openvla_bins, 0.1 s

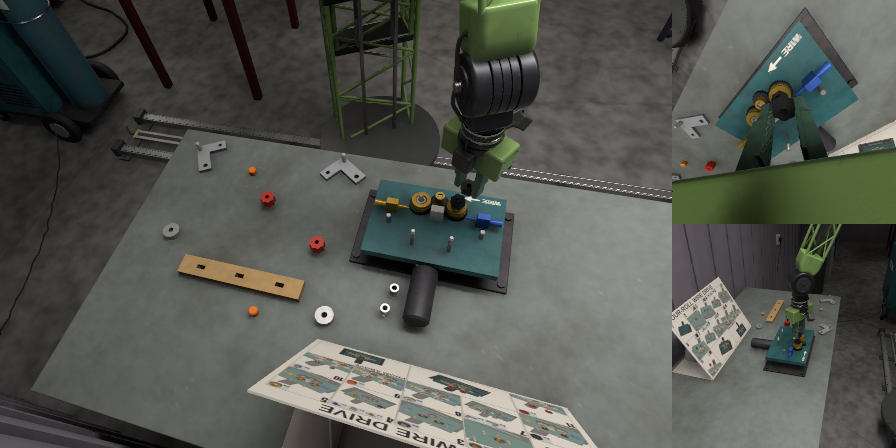R 236 -63 807, 10 54 84, 67 59 -45, 26. Base. Camera 1648, -10 -53 -84

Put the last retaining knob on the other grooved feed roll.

115 127 132 126 115 107 37 128 128 128
